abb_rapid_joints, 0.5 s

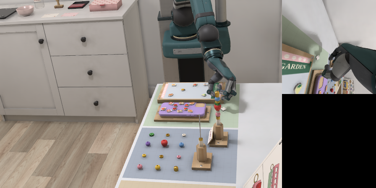R joints -12 28 107 -7 -49, 680 120 44, 47 -36 -80, 65 76 4, 10, tips 18 29 106, 18 65 108, 6 44 74. Torso joints 472. Camera 1908 85 733, -87 -16 -46, -11 99 -12
MoveAbsJ [-12.3,27.6,107.1,-6.5,-49.3], vmax, fine, tool0;
g_MoveTo 10.2;
Set_thumb [17.6,29.0,106.4];
Set_index [17.9,64.8,107.8];
Set_middle [5.7,43.7,74.4];
Set_torso [471.9];

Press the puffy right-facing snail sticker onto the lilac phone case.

MoveAbsJ [-14.1,29.1,108.6,-11.6,-56.6], vmax, fine, tool0;
g_MoveTo 10.1;
Set_thumb [17.7,29.2,106.9];
Set_index [18.0,64.5,107.7];
Set_middle [6.2,43.4,74.1];
